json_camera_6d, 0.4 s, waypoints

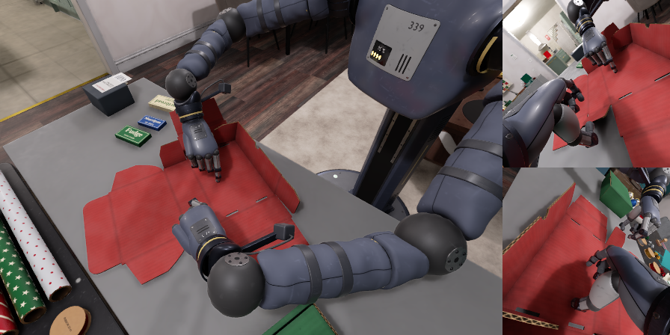R -104 -2 683, 4 66 75, 39 68 -62, 48, tips 15 3 124, 15 89 126, 7 44 72, -10 41 64, -22 40 58. L -94 131 524, -17 39 91, 54 81 -25, 27, tips 16 -17 107, 16 -75 108, 6 -43 74, -10 -40 66, -22 -39 60. Base. Camera 526, -5 -66 -75
{"right": {"position": [-0.104, -0.002, 0.683], "rotation": [0.920, -0.317, 0.232, 0.390, 0.678, -0.623], "gripper": 0.048, "thumb": [0.015, 0.003, 0.124], "index": [0.015, 0.089, 0.126], "middle": [0.007, 0.044, 0.072], "ring": [-0.010, 0.041, 0.064], "little": [-0.022, 0.040, 0.058]}, "left": {"position": [-0.094, 0.131, 0.524], "rotation": [0.828, -0.444, 0.342, 0.536, 0.807, -0.249], "gripper": 0.027, "thumb": [0.016, -0.017, 0.107], "index": [0.016, -0.075, 0.108], "middle": [0.006, -0.043, 0.074], "ring": [-0.010, -0.040, 0.066], "little": [-0.022, -0.039, 0.060]}, "base": [0.000, 0.000, 0.000]}

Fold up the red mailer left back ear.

{"right": {"position": [-0.105, 0.007, 0.700], "rotation": [0.919, -0.324, 0.223, 0.391, 0.683, -0.617], "gripper": 0.051, "thumb": [0.015, 0.002, 0.124], "index": [0.014, 0.091, 0.126], "middle": [0.007, 0.044, 0.072], "ring": [-0.010, 0.041, 0.065], "little": [-0.021, 0.040, 0.058]}, "left": {"position": [-0.121, 0.091, 0.548], "rotation": [0.830, -0.447, 0.335, 0.548, 0.767, -0.334], "gripper": 0.024, "thumb": [0.017, -0.021, 0.106], "index": [0.016, -0.075, 0.108], "middle": [0.006, -0.043, 0.075], "ring": [-0.010, -0.041, 0.066], "little": [-0.022, -0.039, 0.060]}, "base": [0.000, 0.000, 0.000]}
